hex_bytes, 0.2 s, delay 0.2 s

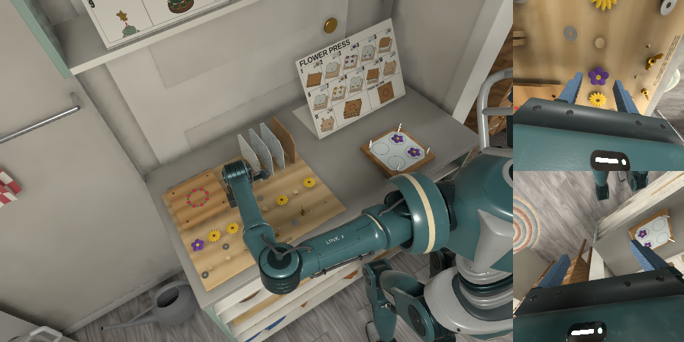R 642 658 696, 0 100 0, -99 0 -16, 110. L -141 927 555, 1 100 1, 34 0 -94, 56. Base. Camera 980, -10 79 61, 99 12 0

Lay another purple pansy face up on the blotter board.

8008008008008008000007F88058008008008007CB800800800
